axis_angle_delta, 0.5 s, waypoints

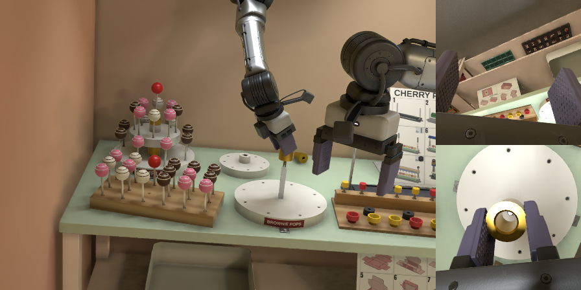R 60 -299 175, -45 24 -86, 47 88 0, 33. L 561 100 366, 0 0 -100, 0 -100 0, 94. Base. Camera 1417 456 724, -77 -54 -34, -60 80 8

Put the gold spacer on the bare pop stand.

right position: 0.1 -0.1 -4.7; rotation: 0.01 0.20 0.98 0.1; gripper: 2.3
